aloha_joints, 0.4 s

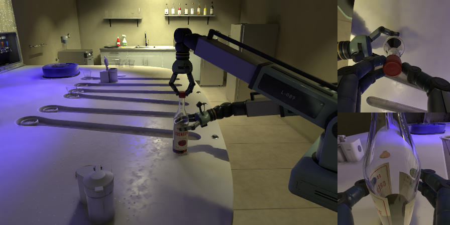R joints -14 75 122 86 -42 -7, 685 161 1017, 52 82 -24, 84 -54 0, 59, tips 0 -39 145, 12 36 146, -12 38 146. L joints -1 108 244 0 -108 -126, 681 155 1179, 0 0 -100, 61 79 0, 22, tips 0 20 144, 12 -20 145, -12 -19 145. Torso joints 707. Camera -15 989 1477, 64 -69 -34, -73 -68 0
[-0.025, 1.889, 0.244, -0.002, -1.890, -2.202, 0.18, 0.000, 0.020, 0.144, 0.012, -0.020, 0.145, -0.012, -0.019, 0.145, -0.253, 1.310, 0.122, 1.496, -0.725, -0.120, 0.47, 0.000, -0.039, 0.145, 0.012, 0.036, 0.146, -0.012, 0.038, 0.146, 0.707]

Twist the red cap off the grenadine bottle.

[-0.025, 1.892, 0.244, -0.002, -1.893, -2.130, 0.06, 0.000, -0.010, 0.129, 0.012, 0.004, 0.135, -0.012, 0.003, 0.136, -0.252, 1.306, 0.122, 1.499, -0.726, -0.126, 0.35, 0.000, -0.006, 0.135, 0.012, 0.006, 0.138, -0.012, 0.006, 0.138, 0.707]
